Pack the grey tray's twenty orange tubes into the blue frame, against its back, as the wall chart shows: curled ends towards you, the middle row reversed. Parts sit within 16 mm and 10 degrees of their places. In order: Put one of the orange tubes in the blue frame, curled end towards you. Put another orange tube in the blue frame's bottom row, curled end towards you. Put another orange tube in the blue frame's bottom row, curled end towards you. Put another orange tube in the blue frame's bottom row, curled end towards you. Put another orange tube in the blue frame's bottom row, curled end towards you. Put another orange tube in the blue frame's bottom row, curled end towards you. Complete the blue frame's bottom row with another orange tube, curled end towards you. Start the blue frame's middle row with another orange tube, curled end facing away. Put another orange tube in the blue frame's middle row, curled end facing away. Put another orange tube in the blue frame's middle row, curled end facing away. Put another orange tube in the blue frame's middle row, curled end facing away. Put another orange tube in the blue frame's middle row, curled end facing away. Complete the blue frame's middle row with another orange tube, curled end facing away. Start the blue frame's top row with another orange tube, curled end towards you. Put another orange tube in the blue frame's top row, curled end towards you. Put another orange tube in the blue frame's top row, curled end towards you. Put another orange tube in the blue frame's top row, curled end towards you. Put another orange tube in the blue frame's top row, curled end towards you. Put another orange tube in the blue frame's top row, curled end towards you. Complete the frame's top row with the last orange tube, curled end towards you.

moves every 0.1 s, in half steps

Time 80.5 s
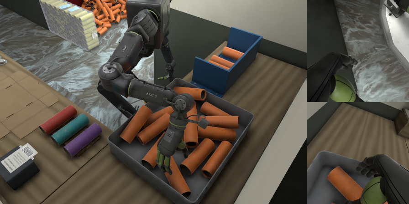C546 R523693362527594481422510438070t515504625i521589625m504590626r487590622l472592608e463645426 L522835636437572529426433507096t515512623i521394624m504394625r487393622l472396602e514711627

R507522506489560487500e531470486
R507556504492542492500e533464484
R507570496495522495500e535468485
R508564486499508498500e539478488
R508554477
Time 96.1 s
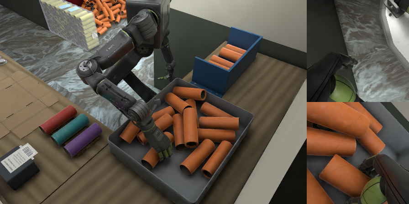C546 R508718392490599508583513446048t516514624i521577625m504577625r488577622l472578609e435657448 L522835636437572529426433507096t515512623i521394624m504394625r487393622l472396602e515711626

Rt501525495i500489498m500494499r500496499
Rt501524495i499487498m500491499r500495499l500495500
Rt500521496i499488498m500492499l500498500
Rt499518497i500490499m500493499r500496499
R502488501t498513498i500494499m501496499r500497500l501499500
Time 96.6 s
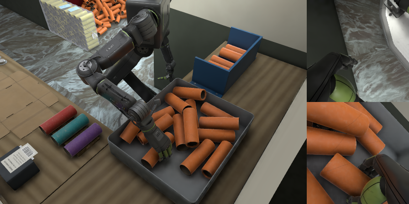C546 R508717392490599508583512446046t517515624i521576625m503576625r487576622l472576609e435657448 L522835636437572529426433507096t515512623i521394624m504394625r487393622l472396602e515711626

R504466501t498510499i500495500m501497500r500499500l501499500
R509440511500498500500t497508499i500496499e493490502
R520420531500492500500t497507500i500497500m500498500e493488502
R532410548500486500500t498507499l501500500e494484500
R543406562499482498500i500498500e500480494
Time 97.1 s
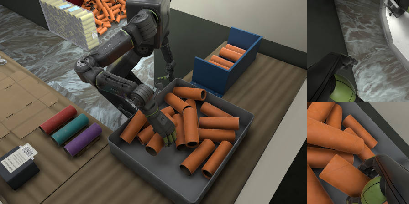C546 R513699399491599506587511452047t515513624i521576626m504576626r487576622l473576609e434654448 L522835636437572529426433507096t515512623i521394624m504394625r487393622l472396602e515711626

R549406570499482498500e505484489
R550410574500480500500l499500500e511486482
R553418579500478500500e520484474
R557428585501478498500m500498499e527488470
R562440590502476499500i500497499e531488465
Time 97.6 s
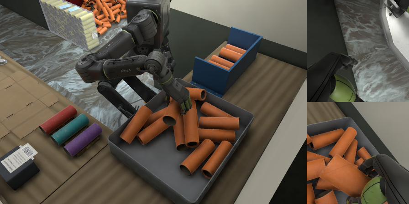C546 R527677421491600503595509470047t515514624i521576626m504576625r487577622l472577609e437650443 L522835636437572529426433507096t515512623i521394624m504394625r487393622l472396602e514711627

R564454597501474498500t499509499e540484461
R567470602501472498500t499510499i500496499m500497499l501499500e549480458
R569482602501472498500t499512499i500495500e554476455
R571492603501472498500t499513499m500496500r501498499e567472452
R570496605501472498500e578468451
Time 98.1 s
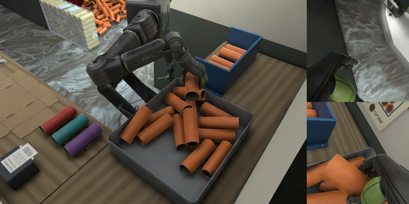C546 R545671448492600501600508496047t515514624i521576625m504576625r488577622l473577609e452644431 L522835636437572529426433507096t515512623i521394624m504394625r487393622l472396602e514711627

R572496605501470496500m500496499
R570498605501470496500t499510499i500496499m500497499r500499500l499500500
R570498605502472499500t499508499i500497499
R570500605502472499500t499506499i500498499m500498499
R570498605501472496500i500498500l500499500e632454489
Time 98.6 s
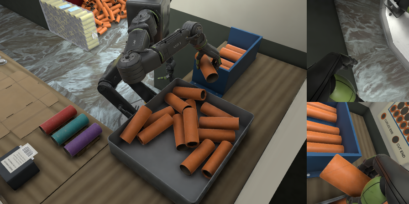C546 R563671477493600500597507524047t515514624i521576625m504576625r488577622l472577609e483632420 L522835636437572529426433507096t515512623i521394624m504394625r487393622l472396602e514711627

R570498605501472496500t499509499i500497500m500497499
R570496605501472496500t500513499i500495500m500496500
R570498607501472496500t500515498i500493499m500496499r500498500
R570498605503472497500t500514498i500494499e627472542
R570496605503472497500t499512499
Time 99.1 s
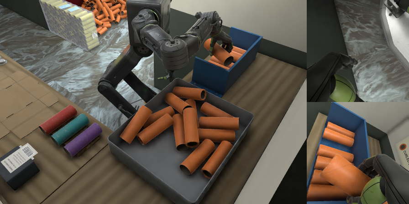C546 R582671506495600499587504549046t515515624i521576625m503576625r487577622l472577609e520622426 L522835636437572529426433507096t515512623i521394624m504394625r487393622l472396602e514711626

R569496602501472496500t499510499i500496500
R569498602501472496500
R569496602504472495500t499509499m501497500e593496574
R569496602504472495500e584498578
R567502600503472497500t499508499i500497499e579510582
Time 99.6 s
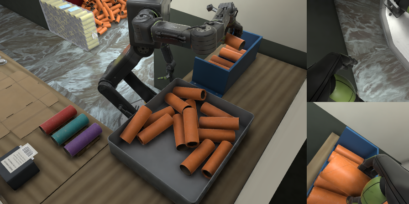C546 R600671535498600500571502571047t515514624i521576626m504576625r487577622l472577609e548620446 L522835636437572529426433507096t515512623i521394624m504394625r487393622l472396602e514711626

R567516594503474497500e570520584
R556540576503478497500t499507499
R532570540t499508499i500497500m500497499l501499500
R514580510501496498500t499510499i500496500
R505566497t499512499
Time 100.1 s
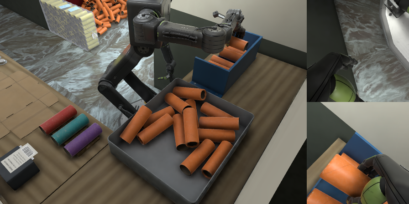C546 R610686549498600500561501580047t515514624i521576625m504576625r487577622l473576609e561629462 L522835636437572529426433507096t515512623i521394624m504394625r487393622l472396602e514711627

R502540494
Rt499511499
R499500498t499510499
R499498498501500498500t499509499
R499498498
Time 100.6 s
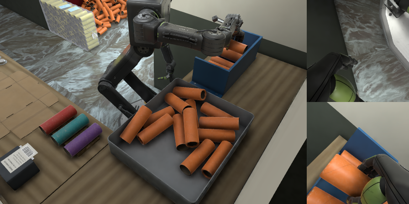C546 R610690549499600501561500580047t515514624i521576625m504576625r487577622l473577609e561632462 L522835636437572529426433507096t515512623i521394624m504394625r487393622l472396602e514711627

Rt499508499i500497499l499500500
hold
hold
R495498496t500511499i500496500r501498500l500499500
Rt500512499m500496499l501499500
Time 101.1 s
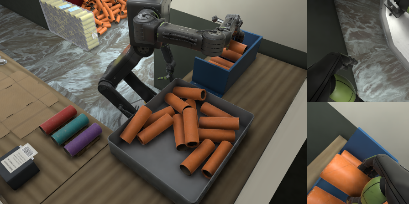C546 R609690548499600501561500580047t515514624i521576625m504576625r488577622l472577609e561632461 L522835636437572529426433507096t515512623i521394624m504394625r487393622l472396602e514711627

R497496497t500513499i500495500
hold
Rt499511498l500499500
Rt499509499i500496500
R501512498497500503500t500504500i500498500m500498500r500499500
R507530498494498507500t500500501i500501500m500501500r500501500l500501500
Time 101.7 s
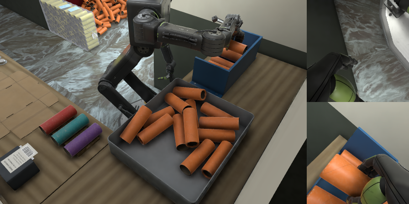C546 R610691548498600500561501580047t515514624i521576626m504576625r488576622l472576609e561633461 L522835636437572529426433507096t515512623i521394624m504394625r487393622l472396602e514711627

R511546497492498508500t500498500i500503500m500503500r500503500l500503500e512514522
R512556495492498506500e511518522
R510556493495498505500m500501500
R509550490
R507536491
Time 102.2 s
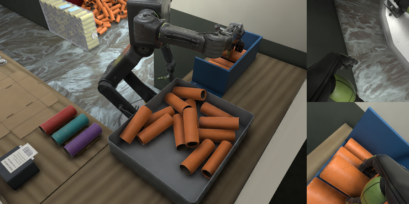C546 R613706547493600494559509580052t515511625i521579626m504579625r488579622l472579609e563639466 L522835636437572529426433507096t515512623i521394624m504394625r487393622l472396602e514711627

R502524492t500499500i500501500m500501500r500501500l500502500
R498518493t500493500i500507500m500508500r500508500l500510500
R496518493t499492500l500509500
Rt499492500
R496518491t499492500
